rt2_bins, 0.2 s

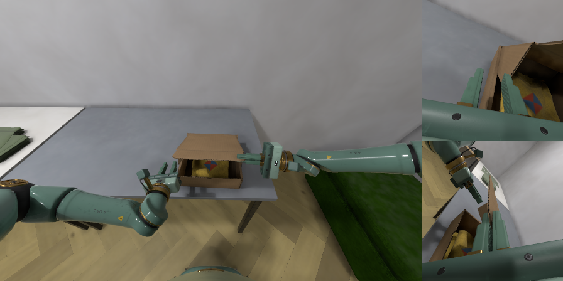R 423 -98 246, 11 99 -4, 49 -2 87, 3. L 456 162 158, 97 -1 -26, 4 -99 16, 29. Base. Head 0 45. Camera 133 0 620, 71 0 -71, 0 -100 0

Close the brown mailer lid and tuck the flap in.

0 128 128 128 128 128 128 243 127 153 129 128 129 128 179 128 128 128 128 128
